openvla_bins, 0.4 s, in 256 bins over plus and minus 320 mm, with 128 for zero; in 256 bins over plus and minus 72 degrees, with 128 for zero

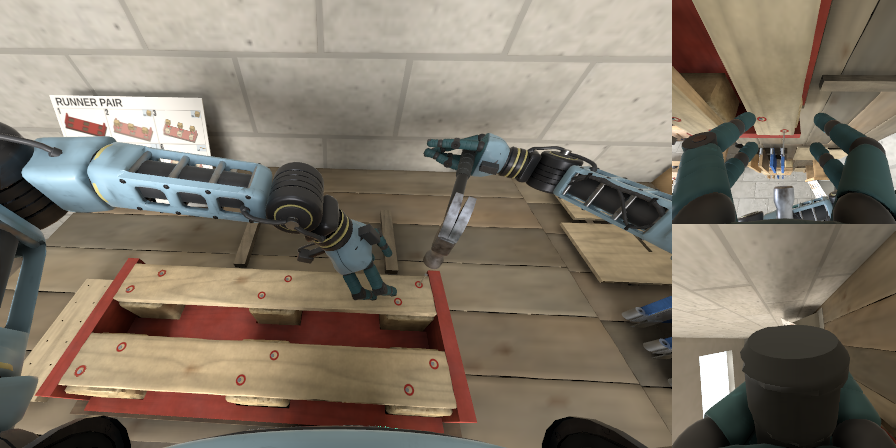R 225 -174 538, -90 -33 29, -3 70 72, 0, tips 19 23 127, 19 33 141, -19 10 140, -19 -10 140. L 78 87 437, 57 54 62, 5 -77 63, 60, tips 19 39 131, 19 -37 131, -19 -37 131, -19 38 131. Base. Head 0 50. Camera 518, 0 -63 -77

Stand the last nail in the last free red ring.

128 128 128 128 128 128 0 128 128 128 128 128 128 128 128 128 128 128 128 128 128 128 128 128 128 136 128 128 128 128 128 128 128 128 128 128 128 128 128 128 128 128 128
